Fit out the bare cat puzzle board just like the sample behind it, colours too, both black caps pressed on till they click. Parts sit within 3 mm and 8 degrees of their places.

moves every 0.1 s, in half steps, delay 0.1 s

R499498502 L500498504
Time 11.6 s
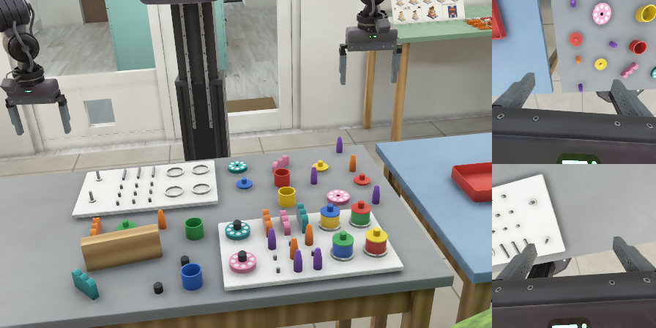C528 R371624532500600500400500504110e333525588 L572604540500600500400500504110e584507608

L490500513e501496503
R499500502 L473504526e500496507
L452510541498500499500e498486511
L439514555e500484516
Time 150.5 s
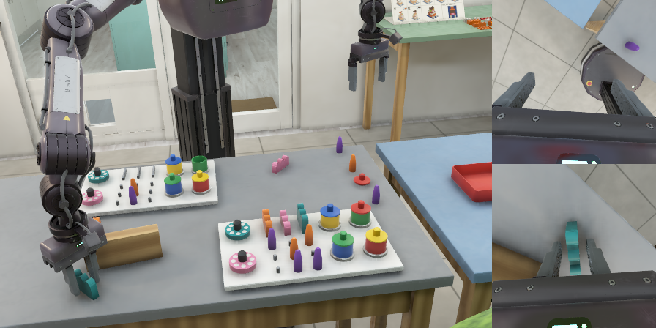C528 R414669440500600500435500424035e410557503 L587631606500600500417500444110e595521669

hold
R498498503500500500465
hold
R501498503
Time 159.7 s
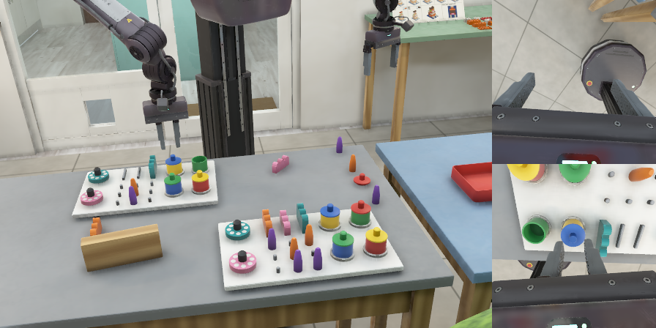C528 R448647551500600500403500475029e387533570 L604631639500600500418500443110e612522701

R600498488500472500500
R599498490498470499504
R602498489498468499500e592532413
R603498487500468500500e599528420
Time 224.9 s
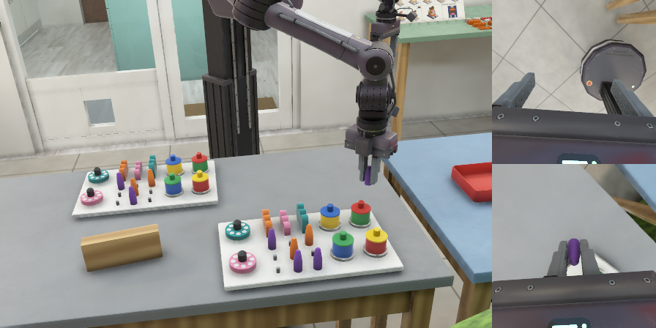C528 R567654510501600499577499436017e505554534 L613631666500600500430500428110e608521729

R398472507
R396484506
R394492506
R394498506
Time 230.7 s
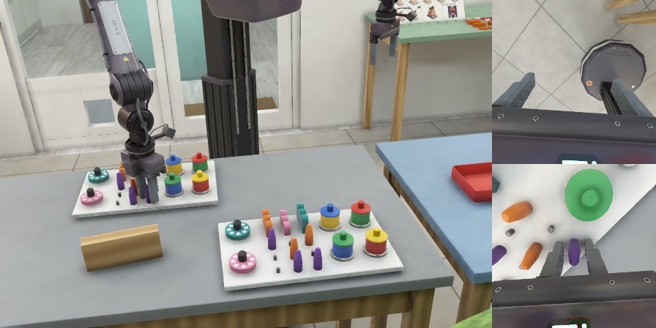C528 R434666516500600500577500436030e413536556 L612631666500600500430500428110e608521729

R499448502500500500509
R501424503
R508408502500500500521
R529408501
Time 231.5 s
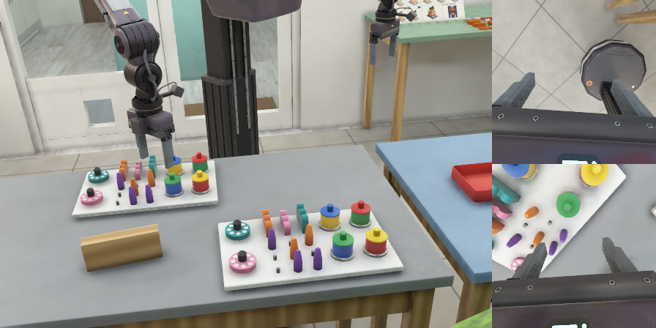C528 R445638516500600500577500436080e407531567 L613631667500600500430500428110e609522729

R602490498e535520442
R603496499
R603496499
R600498500
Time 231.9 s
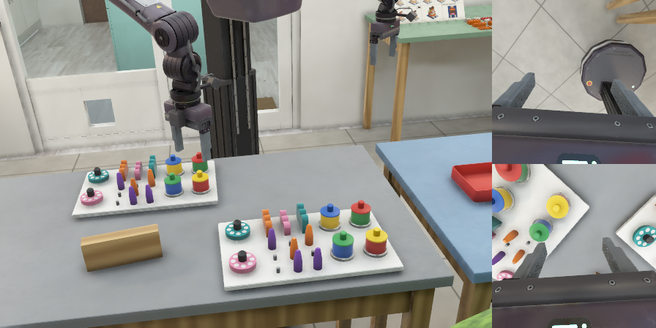C528 R467635514500600500577500436080e414535555 L613631666500600500430500428110e608521729

R596498499
R579498501
R556500501
R528500500
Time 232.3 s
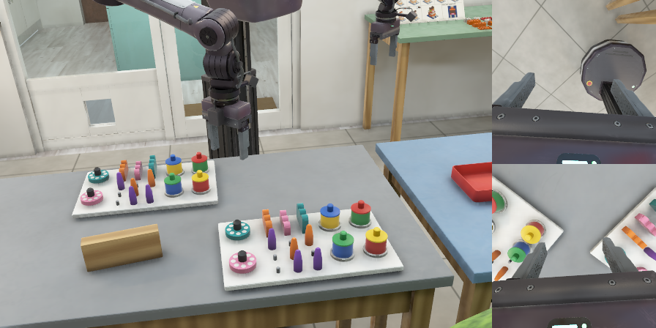C528 R488635514500600500577500436080e426539543 L613631666500600500430500428110e608521729

R506498501
hold
hold
hold
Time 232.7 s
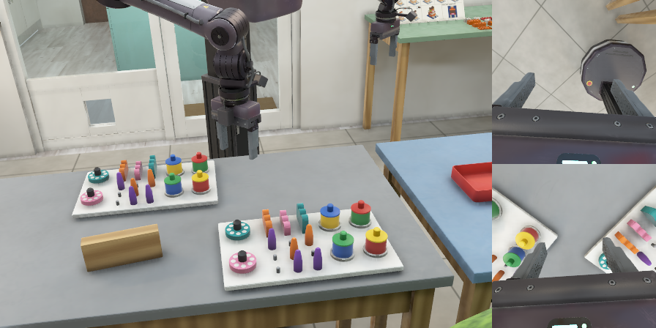C528 R491635514500600500577500436080e428539541 L613631666500600500430500428110e608521729

hold
hold
hold
hold
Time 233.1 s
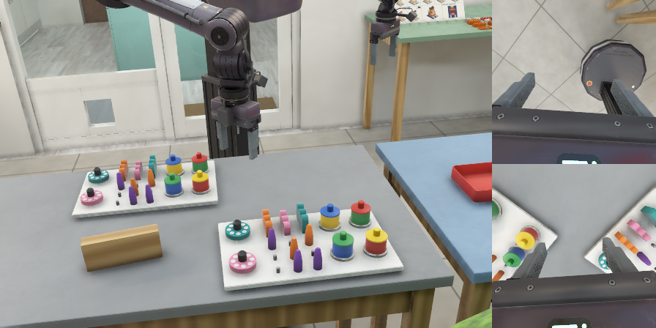C528 R491635514500600500577500436080e428539541 L613631666500600500430500428110e608521729

hold
hold
hold
hold
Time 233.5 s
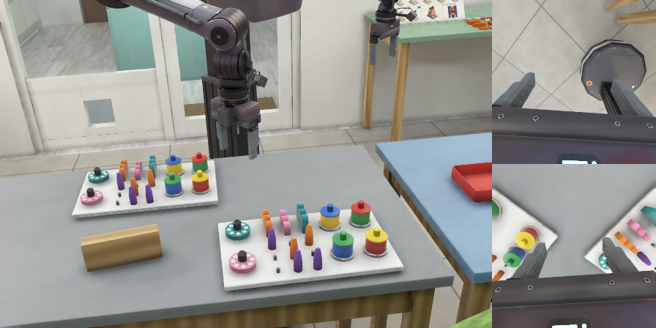C528 R491635514500600500577500436080e428539541 L613631666500600500430500428110e608521729

hold
hold
hold
hold
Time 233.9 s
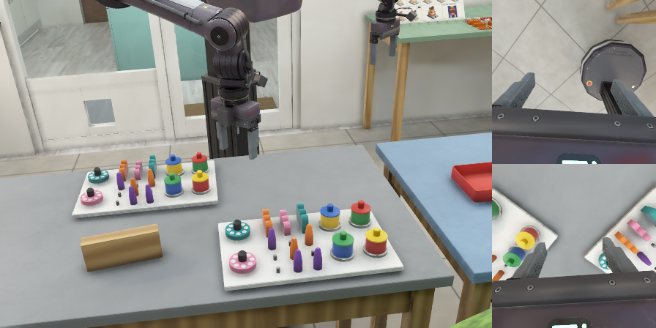C528 R491635514500600500577500436080e428539541 L613631666500600500430500428110e608521729

done
